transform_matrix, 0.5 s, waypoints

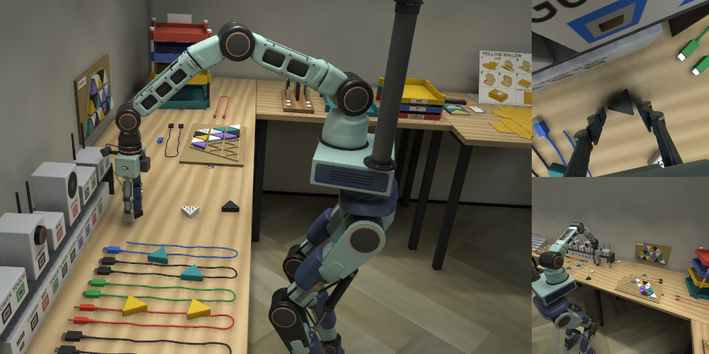R 594 243 32, -1 0 -100, 13 -99 0, 64. Base. Camera -25 1461 788, 17 -89 -43, -97 -22 7
matrix: 0.991 0.134 -0.008 0.594 0.134 -0.991 0.000 0.243 -0.008 -0.001 -1.000 0.032; gripper: 0.064
base: 0.000 0.000 0.000

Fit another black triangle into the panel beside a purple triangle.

matrix: 0.992 0.128 -0.001 0.594 0.128 -0.992 0.009 0.243 0.000 -0.009 -1.000 0.032; gripper: 0.043
